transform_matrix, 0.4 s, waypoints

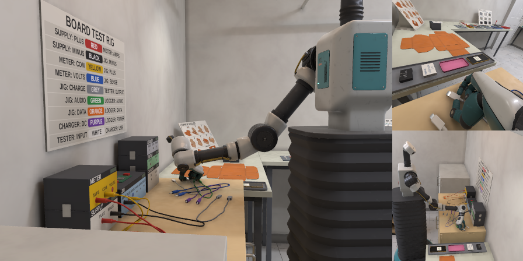R 486 -404 867, 28 -38 -88, -80 -59 0, 4, tips 18 33 106, 18 59 108, 7 45 63, -10 42 56, -22 41 51. Base. Camera 470 990 1198, -2 -100 -8, -100 2 -1
matrix: 0.524 -0.804 0.282 0.486 -0.708 -0.595 -0.382 -0.404 0.475 0.001 -0.880 0.867; gripper: 0.004; thumb: 0.018 0.033 0.106; index: 0.018 0.059 0.108; middle: 0.007 0.045 0.063; ring: -0.010 0.042 0.056; little: -0.022 0.041 0.051
base: 0.000 0.000 0.000

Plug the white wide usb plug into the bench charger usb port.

matrix: 0.531 -0.798 0.285 0.486 -0.702 -0.602 -0.379 -0.404 0.474 0.001 -0.881 0.873; gripper: 0.000; thumb: 0.018 0.040 0.103; index: 0.020 0.050 0.104; little: -0.021 0.040 0.052
base: 0.000 0.000 -0.001
